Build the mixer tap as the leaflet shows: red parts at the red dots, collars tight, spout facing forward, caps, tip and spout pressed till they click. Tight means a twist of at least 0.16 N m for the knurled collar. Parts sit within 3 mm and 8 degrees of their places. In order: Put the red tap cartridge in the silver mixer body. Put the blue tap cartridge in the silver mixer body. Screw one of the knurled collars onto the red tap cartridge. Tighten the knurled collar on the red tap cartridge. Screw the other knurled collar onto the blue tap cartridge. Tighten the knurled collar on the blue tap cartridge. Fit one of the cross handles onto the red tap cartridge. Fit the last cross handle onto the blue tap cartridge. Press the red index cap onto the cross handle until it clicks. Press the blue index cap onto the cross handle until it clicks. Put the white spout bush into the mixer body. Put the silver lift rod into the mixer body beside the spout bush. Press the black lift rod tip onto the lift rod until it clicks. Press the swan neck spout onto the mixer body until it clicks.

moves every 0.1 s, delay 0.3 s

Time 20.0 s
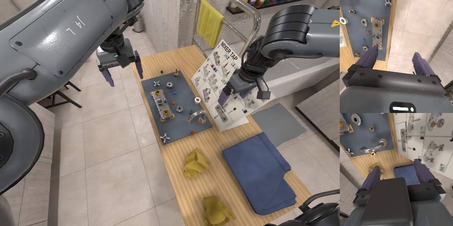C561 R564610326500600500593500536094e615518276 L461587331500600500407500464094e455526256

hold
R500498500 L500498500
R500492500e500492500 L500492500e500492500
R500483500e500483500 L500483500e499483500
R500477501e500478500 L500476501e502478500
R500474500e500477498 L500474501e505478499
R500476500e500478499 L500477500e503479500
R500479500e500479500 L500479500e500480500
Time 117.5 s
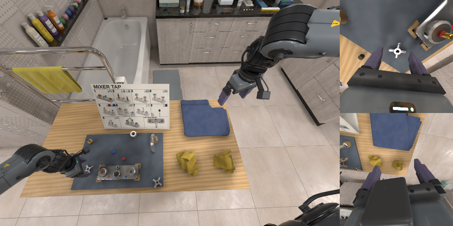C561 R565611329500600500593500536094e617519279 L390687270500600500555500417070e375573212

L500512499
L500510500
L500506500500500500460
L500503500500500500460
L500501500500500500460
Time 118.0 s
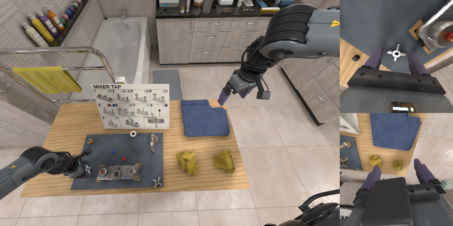C561 R564614328500600500593500536094e615522278 L388695268499600500559500419070e374579213

L500500500500500500460
L500500500500500500460
L500500500500500500490
L500498500500500500490
L500491500500499500490
L501482500500496500500
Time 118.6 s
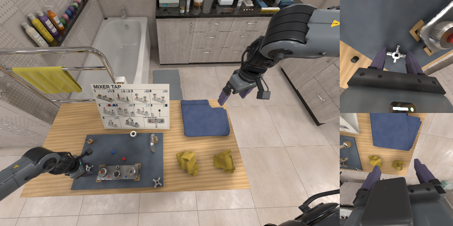C561 R564614328500600500593500536094e615522278 L388696268499600500559500419053e374579213

L507468499500485500500
L516457498500473500500
L528460494500463500500e496486491
L540470492500458500500e499491499
L543483491500457500500e501498504
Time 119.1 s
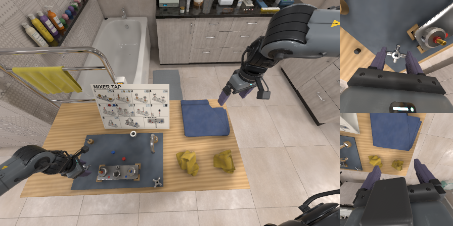C561 R565611329500600500593500536094e617519279 L393680268499600500575501434053e374571209

L539493492500461499500e503502510
L527503494499473499500e503504510
L514508497499486500500e502505507
L505506499500495500500
L501502501
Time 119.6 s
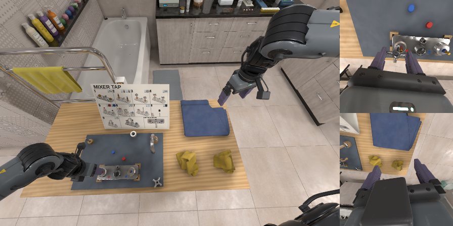C561 R564611328500600500594500535094e615519278 L411672264500600500600500499053e372570212

hold
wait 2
L500502500
L500504501
L500505501
L499505500
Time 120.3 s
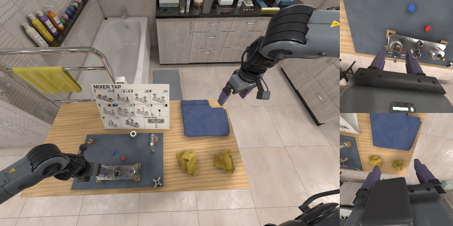C561 R565611329500600500593500536094e617519279 L414674264500600500600500504053e375572212

L500505499
L500505500
L500505501
L500504500
L500504500
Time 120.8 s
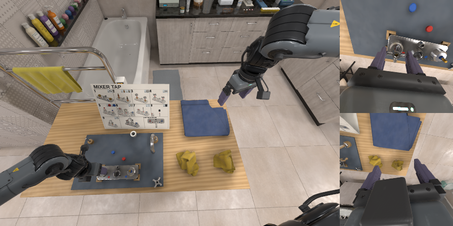C561 R565611329500600500593500536094e617519279 L414677264500600500600500504053e375573213

L500505500
L500505500
L500504500
L500502501
L500501501
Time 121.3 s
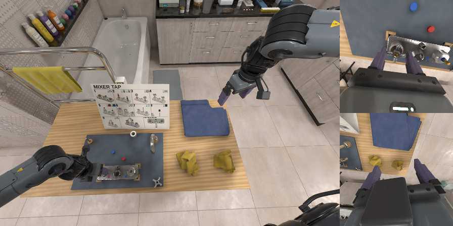C561 R565611329500600500593500536094e617519279 L414679264500600500600500504053e375574214

hold
hold
L500500500
hold
hold
hold
L500500500500500500513
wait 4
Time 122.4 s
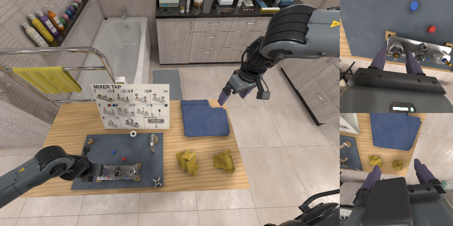C561 R564614328500600500593500536094e615522278 L413683263500600500600500504053e374577213

hold
L500498500
L500491501
L502484501
L508480499500501500500
L519480496500503500504
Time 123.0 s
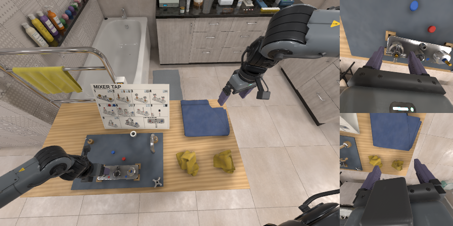C561 R564614328500600500593500536094e615522278 L413682263500600500600500504066e374576212

L535487494500506500500
L549495493499509500500
L557501492499510500500e518504539
L558503491500511500500e524506543
L559504490500511499500e529507544
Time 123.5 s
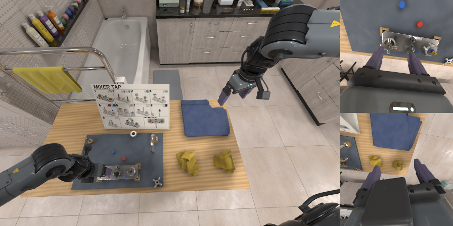C561 R565611329500600500593500536094e617519279 L426670262499600500600501497066e378572220

L559503490500510499500e537500548
L559503491500510500500e546497551
L557506491500511500500e550504546
L556511491500511499500e549515537
L550517492499510500500
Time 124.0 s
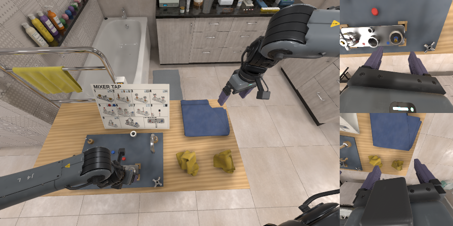C561 R565611329500600500593500536094e617519279 L458672258500600500597500477070e396573246

L536524495500509500500
L521528497500508499500
L508524498500505499500
L503515500
L500507500
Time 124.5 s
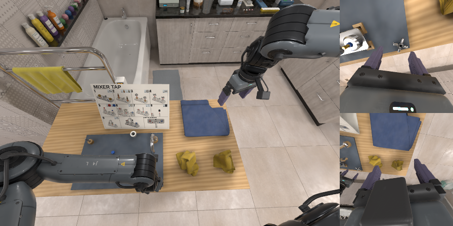C561 R564611328500600500594500535094e615519278 L482681253500600500591500458070e416583260

L500502500500500500500
hold
hold
L499504499
L499509499
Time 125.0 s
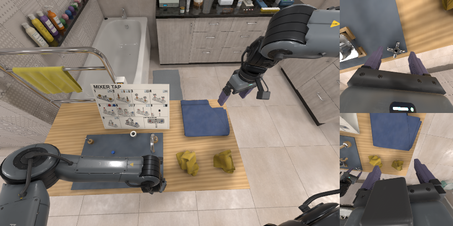C561 R563611329500600500593500537094e616519280 L484687253500600500590500457070e418587258

L499512499
L500512500
L500509500
L500506500500500500460
L500503500500500500460
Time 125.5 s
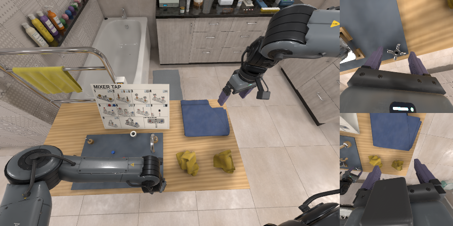C561 R564611328500600500594500535094e615519278 L483691253500600500590500455070e417589259

L500500500500500500460
hold
L500500500500500500460
L500500500500500500460
L500499500500500500490
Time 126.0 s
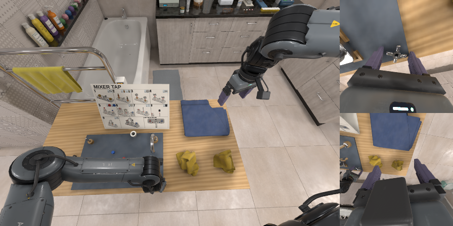C561 R563611329500600500593500537094e616519280 L484693252500600500590500457053e418591257

L500493500500500500490
L499484501500499500490
L492473503500495500500
L483465506500491500500
L470466511500486500500e469470488
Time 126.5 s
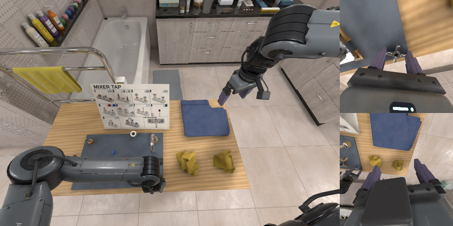C561 R565611329500600500593500536094e617519279 L485690253500600500590500456053e419589259

L459472515500483500500
L453478517500481500500
L453484518500482500500
L458492516500484500500
L466498512500486501500
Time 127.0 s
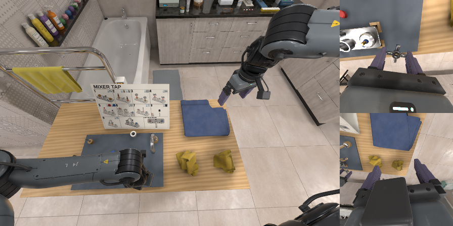C561 R564614328500600500593500536094e616522278 L465676259500600500598500483053e399577249

L479504507500491501500
L490508504500496500500
L497506501
hold
hold
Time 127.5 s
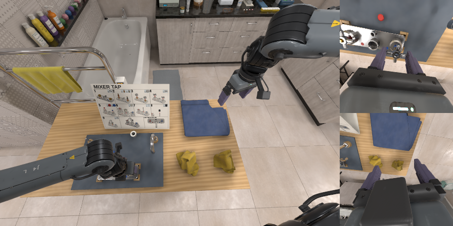C561 R564614328500600500593500536094e616522278 L450676264500600500600500504053e389576239

L500500500
L500502500
L501504500
L501505499
L500505500
L500505500
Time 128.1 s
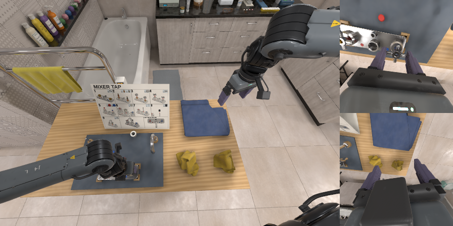C561 R565611329500600500593500536094e617519279 L451674265500600500600500504053e390574240

L500505500
L500505500
L500505500
L500505500
L500505500
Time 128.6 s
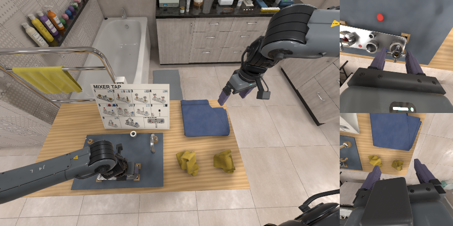C561 R564614328500600500593500536094e615522278 L450680264500600500600500504053e389578239

L500505500
L500504500
L500502500
hold
hold
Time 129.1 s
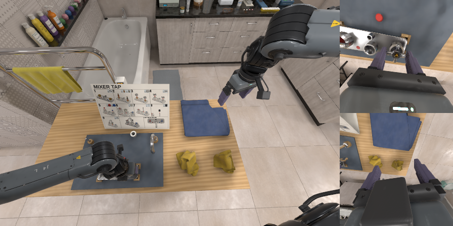C561 R565611329500600500593500536094e617519279 L451680265500600500600500504053e391577240

L500500500
hold
hold
hold
L500500500500500500513
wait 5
L500498500
L500492500
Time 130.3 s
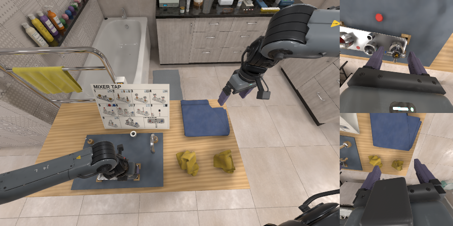C561 R564614328500600500593500536094e615522278 L450682264500600500600500504066e390580239

L499486501
L497480503
L491480510500500500470
L481489521
L474502529499502500500
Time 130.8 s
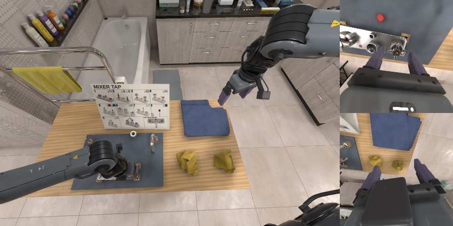C561 R565611329500600500593500536094e617519279 L451674266500600500600500504066e390574239

L472514531499505500500
L476523527500508500500
L484529517501510500500e505510505
L492529508501510500500
L497522503501507500500
